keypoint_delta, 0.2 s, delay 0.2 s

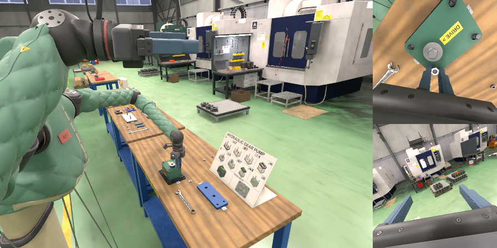R -4 8 416, 98 7 18, 18 11 -98, 110. L -88 785 1177, 0 100 0, 48 0 88, 17. Base. Camera 881, -2 38 92, 100 5 0

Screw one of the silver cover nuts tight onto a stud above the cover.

R500500500 L499497500494500518505500482 B500500500
